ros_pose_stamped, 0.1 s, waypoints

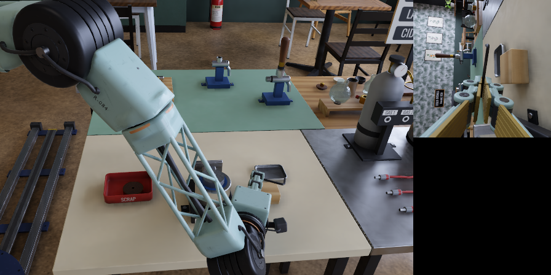R 985 -112 847, 36 91 -20, -14 -16 -98, 3. Base. Camera 727 -860 1484, 13 82 -55, 99 -12 5
pose: {position: {x: 0.9847, y: -0.1122, z: 0.8471}, orientation: {x: -0.757, y: 0.171, z: -0.095, w: 0.623}}
gripper: {position: 0.0032}
base: {forward: 0.0000, left: 0.0000, turn_left: 0.000}

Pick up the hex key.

pose: {position: {x: 0.9871, y: -0.1077, z: 0.8620}, orientation: {x: -0.772, y: 0.282, z: -0.144, w: 0.551}}
gripper: {position: 0.0000}
base: {forward: 0.0000, left: -0.0004, turn_left: 0.000}
